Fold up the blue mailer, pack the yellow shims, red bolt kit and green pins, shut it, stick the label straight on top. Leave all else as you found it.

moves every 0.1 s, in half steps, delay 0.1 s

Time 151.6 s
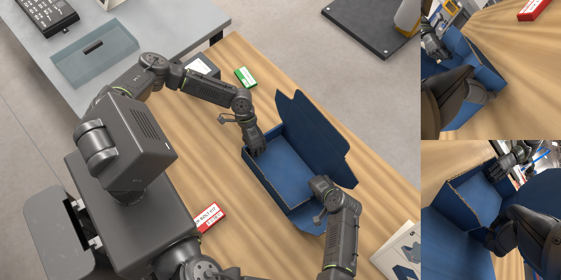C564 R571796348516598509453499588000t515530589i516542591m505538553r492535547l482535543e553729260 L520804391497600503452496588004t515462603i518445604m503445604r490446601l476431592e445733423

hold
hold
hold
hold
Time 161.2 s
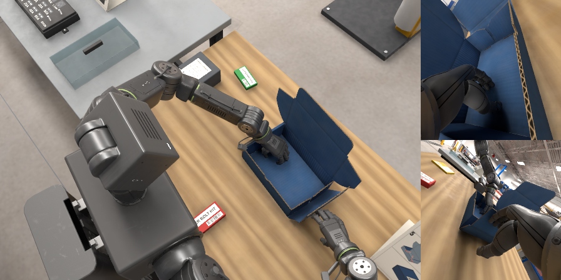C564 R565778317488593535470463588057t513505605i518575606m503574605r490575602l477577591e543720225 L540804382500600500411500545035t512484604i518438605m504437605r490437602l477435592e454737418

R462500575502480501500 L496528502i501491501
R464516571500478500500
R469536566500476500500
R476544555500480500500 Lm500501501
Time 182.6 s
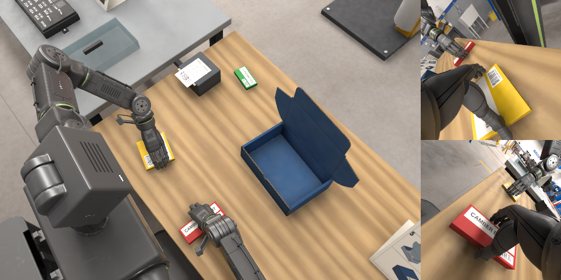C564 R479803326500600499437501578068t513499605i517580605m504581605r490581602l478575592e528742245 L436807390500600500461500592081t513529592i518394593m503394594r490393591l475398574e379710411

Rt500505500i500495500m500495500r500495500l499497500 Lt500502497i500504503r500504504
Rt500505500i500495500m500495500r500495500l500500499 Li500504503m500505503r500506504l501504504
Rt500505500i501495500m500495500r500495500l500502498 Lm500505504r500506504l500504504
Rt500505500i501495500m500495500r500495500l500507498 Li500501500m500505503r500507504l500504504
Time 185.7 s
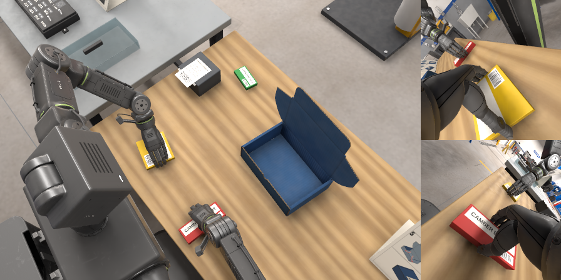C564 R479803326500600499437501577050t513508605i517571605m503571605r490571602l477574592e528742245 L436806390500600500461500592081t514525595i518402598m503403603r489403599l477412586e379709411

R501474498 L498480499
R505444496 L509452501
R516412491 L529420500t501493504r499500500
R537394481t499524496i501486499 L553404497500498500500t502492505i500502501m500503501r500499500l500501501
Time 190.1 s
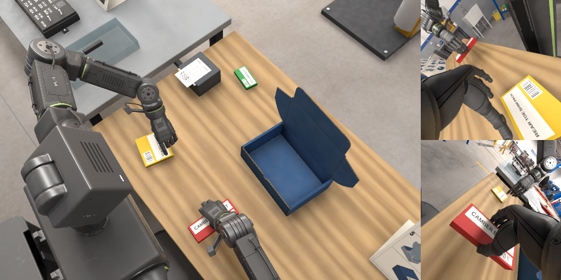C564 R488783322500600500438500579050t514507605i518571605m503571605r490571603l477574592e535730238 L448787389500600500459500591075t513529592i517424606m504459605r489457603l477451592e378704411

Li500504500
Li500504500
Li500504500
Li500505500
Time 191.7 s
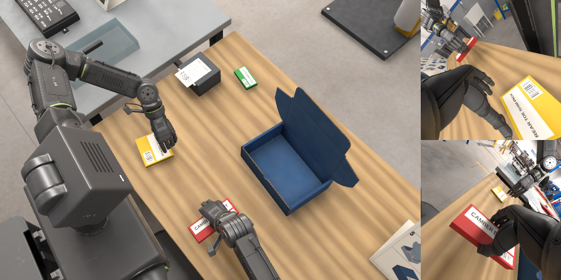C564 R488783322500600500438500579050t513507605i518571605m503571605r490571602l477574592e535730238 L447787389500600500456500590074t513521599i517426608m503441608r488440606l474438595e378704411

L487506501500452500500t500512492i500481490m500473488r502474487l499478484
L487504501500452500500t497513491i500482489m500482489r502482488l500486488
L487504501500452500500t499508494
L487504501500452500500t500504495i500494495l500496496
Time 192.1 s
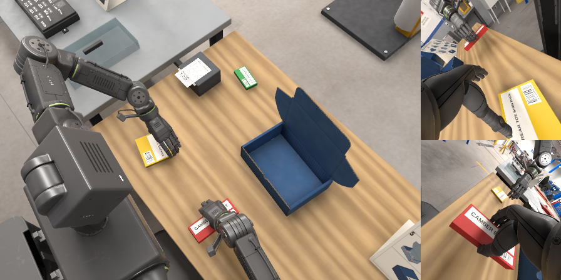C564 R488783322500600500438500579050t513507605i518571605m503571605r490571602l477574592e535730238 L445788390500600500433500575081t513525595i517398596m503397597r490397594l475401577e374699410

L487506501500452500500t501502498m500498498l499497496
L487506501503452499500
L487504501503452499500
L487504501501454498500
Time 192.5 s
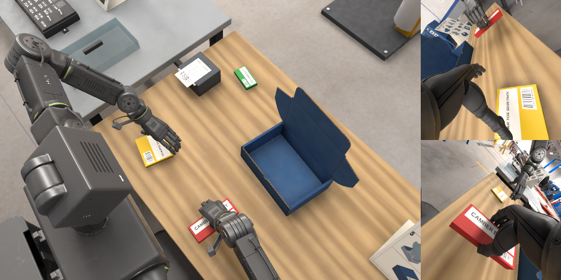C564 R488783322500600500438500579050t513507605i518571605m503571605r490571602l477574592e535730238 L443790391499600500415500552081t513529591i517392591m503391593r490391589l475398573e371696408

L487504498500454500500
L488504497498454499500
L488504499498452499500
L488502499500452500500
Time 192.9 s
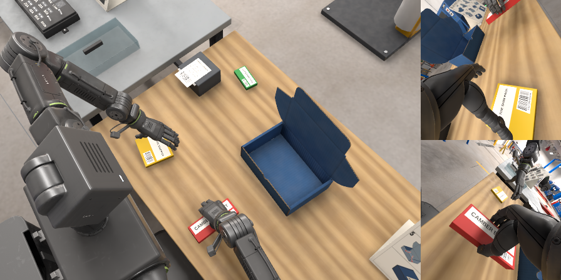C564 R488783322500600500438500579050t513507605i518571605m503571605r490571602l477574592e535730238 L441791391499600500404499527081t513529591i517392591m503391592r490391589l475398574e369693407

L490504501500450500500
L490504501501450498500
L492504502501450498500
L492502502501452498500
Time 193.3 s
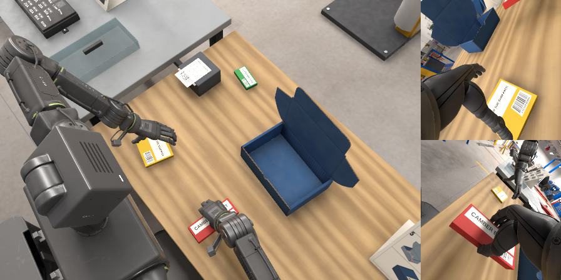C564 R488783322500600500438500579050t513507605i518571605m503571605r490571602l477574592e535730238 L439792391499600500400499499081t513529591i517392591m503391592r490391589l475398574e366694405

L490504501501452498500
L487504501501452498500
L488504499501456498500
L493502500
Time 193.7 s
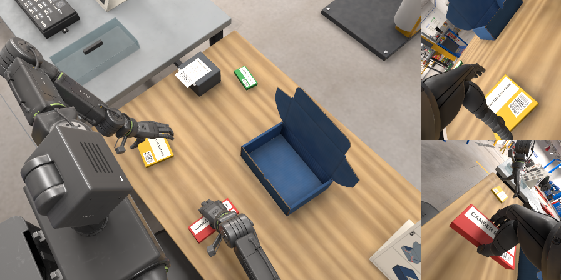C564 R488783322500600500438500579050t513507605i518571605m503571605r490571602l477574592e535730238 L437793392500600500405500470081t513529591i517392591m503391592r490391589l475398574e366696405

L497500498500486500500
hold
hold
hold
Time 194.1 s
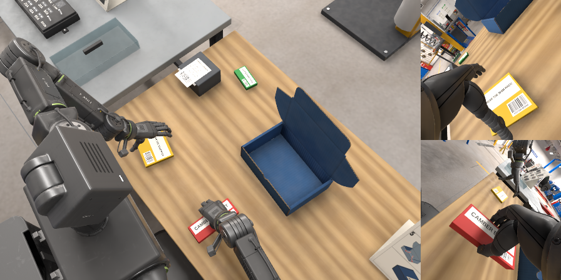C564 R488783322500600500438500579050t513507605i518571605m503571605r490571602l477574592e535730238 L437793392500600500409500458081t513529591i517392591m503391592r490391589l475398574e367696406

L501524498
Ri500487499r499497500 L504548498
L504558498
L502552497
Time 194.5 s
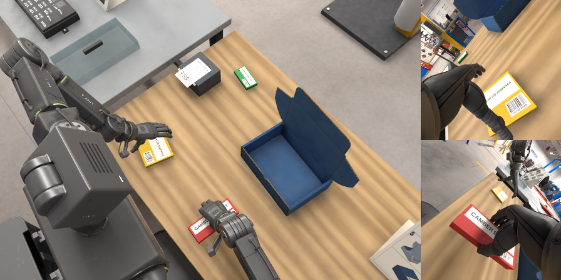C564 R488783322500600500438500579050t513507605i518571605m503571605r490571602l477574592e535730238 L437796392500600500409500458081t513529591i517392591m503391592r490391589l475398574e369699407

L501542498
L499536497502500501500
L499526497
hold
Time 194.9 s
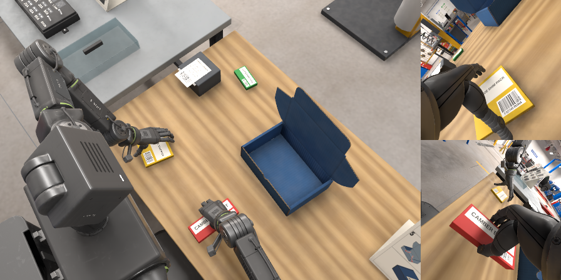C564 R488783322500600500438500579050t513508605i518571605m503571605r489571602l477574592e535730238 L437805392500600500409500458081t513529591i517392591m503391592r490391589l475398574e375704410

hold
hold
hold
Lt500495504i500504504m500505504r500505504l501505505
hold
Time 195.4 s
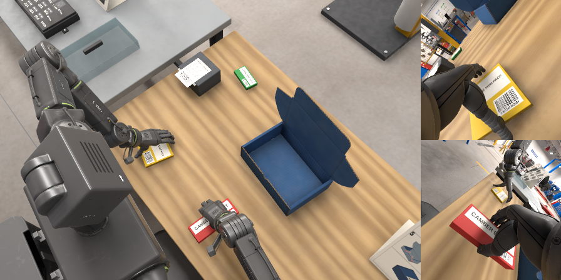C564 R488783322500600500438500579050t513508605i518571605m503571605r489571602l477574592e535730238 L437807392500600500409500458081t513529591i517392591m503391593r490391590l475398574e377705411

Li500505504m500505504r500505504l501505505
Li500507505m500505504r500505504l500505504
Lt500498501i500507505m500505504r500505504l500504503
Lt500498501i500506504m500505504r500505504l500504503
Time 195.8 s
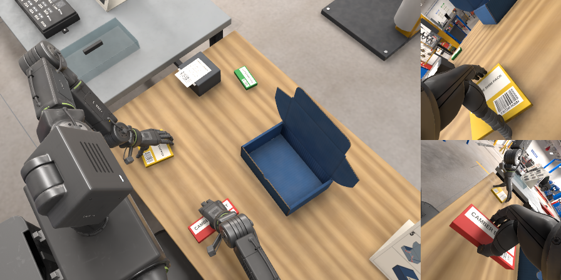C564 R488783322500600500438500579050t513508605i518571605m503571605r489571602l477574592e535730238 L437807392500600500409500458081t513524595i517399597m503398598r490398595l476406581e377705411

Lt500497502i500507504m500506503r500506504l500504503
Lt500496503i500504502m500506504r500507504l500504503
Li500502501m500507504r500507503l500505503
Lt500501499r500507503l500505503
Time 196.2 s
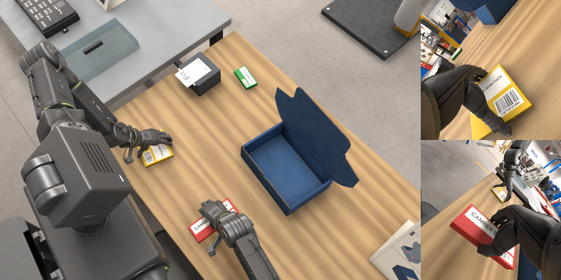C564 R488783322500600500438500579050t513508605i518571605m503571605r489571602l477574592e535730238 L438806392500600501409500458081t513522597i517404600m503402602r490405600l477411585e377705411

Lm500508503r500501500
Lm500509502l500501501
hold
Lm500509502
Lm500507502l500503502
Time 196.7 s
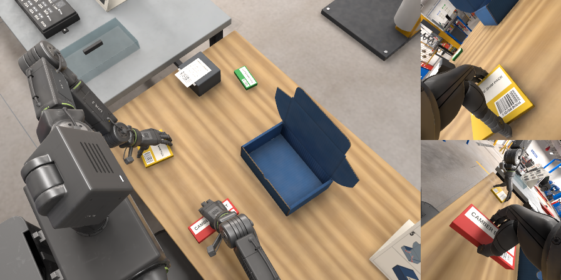C564 R488783322500600500438500579050t513508605i518571605m503571605r489571602l477574592e535730238 L438806392500600501409501458081t513523596i517404601m503405603r490406600l477415587e376705411

hold
Ll500503502
Lt500497502i500503502m500503501l500496498
Lt500489505i500508503m500505501r500501500
Lt500482507i500512504m500508502r500502501
Lt500481507i500514504m500509502r500503501
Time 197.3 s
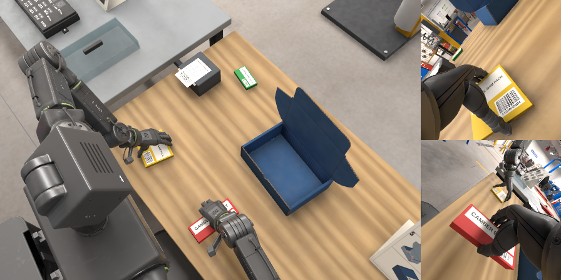C564 R488783322500600500438500579050t513508605i518571605m503571605r489571602l477574592e535730238 L438806392500600501409501458081t513520598i517405601m503405603r490406600l477414587e376705411

Lt500484505m500509502r500504501
Li500514504r500505502
hold
R498496499 Lt499485504m500509502
hold
Lt499486504r500506502
hold
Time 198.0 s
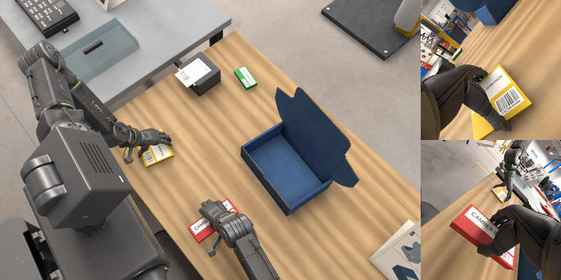C564 R488783322500600500438500579050t513508605i518571605m503571605r489571602l477574592e535730238 L437806392500600501409500458081t513518599i517405601m503405603r490406600l477413586e376705410

hold
L497486498
L499468497
L512446501
L523434501500502500500t497487503i500514504
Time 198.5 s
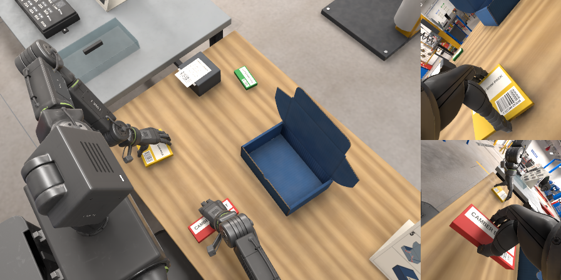C564 R488783322500600500438500579050t513508605i518571605m503571605r489571602l477574592e535730238 L437803392499600500409499458081t514519599i517406601m503407603r490407601l477413586e375704410

L535440497500516500500
L542454492500530500500
L544466491500540500500
L548470489499546497500t496488503r501506502
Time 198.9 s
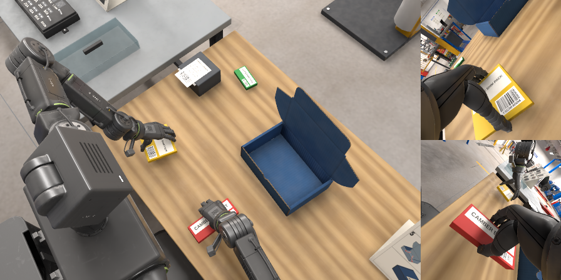C564 R488783322500600500438500579050t513508605i518571605m503571605r489571602l477574592e535730238 L443794392499600500405499468081t514518600i517406601m503406603r490407601l477413586e371699408

L548472489499548497500
L549472487499548497500t495489503
L548472486498548499500
L548472489500548500500
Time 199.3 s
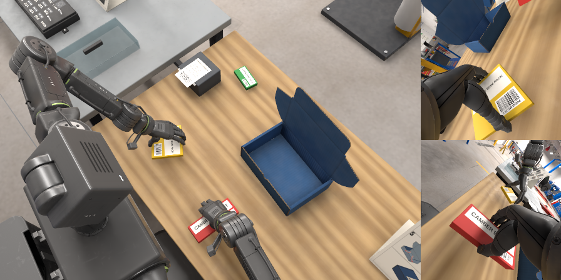C564 R488783322500600500438500579050t513508605i518571605m503571605r489571602l477574592e535730238 L452790390500600500400500496081t514519600i517406601m503407603r490407601l477413586e373699409

L548472489501548498500
L548472486501548498500
L548472486499548497500
Rt499524496r501496500 L548472486498548499500t496489502i500514504m501508501r500507502
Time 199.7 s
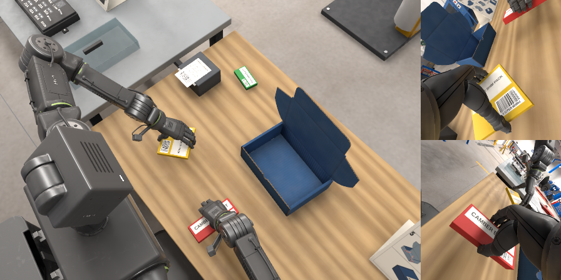C564 R488783322500600500438500579050t513508605i518571605m503571605r489571602l477574592e535730238 L460785388500600501403500524081t513519599i517406601m503407603r490407601l477413586e377700412

L547472488500548500500
R505496496 L547472488500548500500
R527484489500502500500 L548474486500548500500t498490503e560498521
R554470481500506500500 L548474486498548499500e566496520
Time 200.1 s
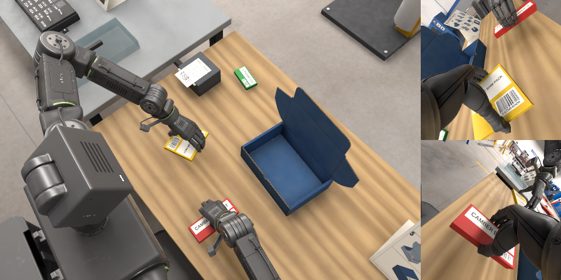C564 R489782322500600500438500579050t512508604i518571605m503571605r490571602l477574592e535730238 L468781387500600500414500550081t512519599i518406601m504407603r490407601l477413586e385701415

R574458475500508500500 L548472486498548499500
R583456473500508500500 L548472486500546500500
R584454474501508498500 L548472486500546500500
R579456476501508498500 L545474487501544498500
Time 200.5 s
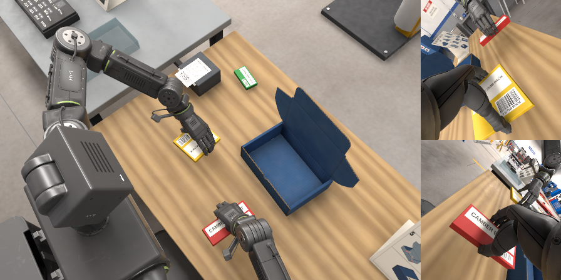C564 R501776318500600500442500581050t512508604i518571605m503571605r490571602l477574592e536722231 L477777385499600500431500572081t513519599i518407602m504407603r490408601l477413586e396701418

R555468482 L530480491501532498500
R529482488500504500500t501524496r500496500
hold
L498498499
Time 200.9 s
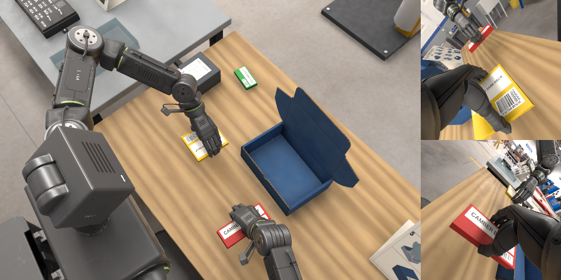C564 R511771316500600500444500583050t512508604i518571605m503571605r490571602l477574592e536716225 L482774384500600500445500583081t513519599i518407602m504407603r490408601l477413586e404701419

hold
hold
hold
Lt499489503m499508502
R496500499
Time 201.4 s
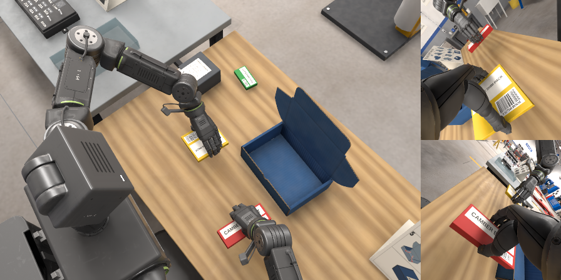C564 R511771316500600500445500583050t512508604i518571605m503571605r490571602l477574592e536716225 L482774384500600500445500583081t513519599i518407602m504407603r490408601l477413586e404701419

hold
hold
hold
B501500500
Rt502524496 B508500500
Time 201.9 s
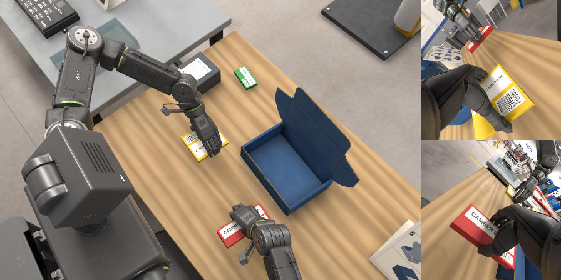C564 R510772316500600500445500583050t512508604i518571605m503571605r490571602l477574592e536716225 L482774384500600500444500583081t515519599i517407602m503407604r490408601l477413586e404701419

Lt496489503i500515504m501508501 B520501500
B532501499
B537501499
B535501500
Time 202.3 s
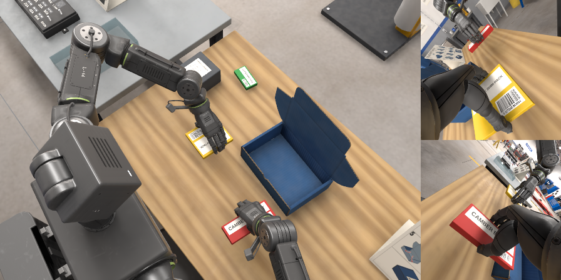C564 R516771320500600501445500583050t514508605i518571605m503571605r490571602l477574592e543716230 L487773388501600501445500583081t514519599i517407602m504408604r490408601l477413586e411701424

B525500500
B512500500
hold
hold
